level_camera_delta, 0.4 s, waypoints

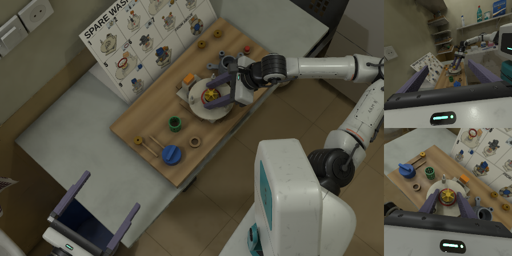R 22 1393 634, -62 78 6, 11 0 99, 57. L -215 1165 287, 52 7 85, 84 10 -53, 128. Camera 1493, -2 93 36, 100 2 0

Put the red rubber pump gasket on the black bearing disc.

R499502501500500499513 L500500501
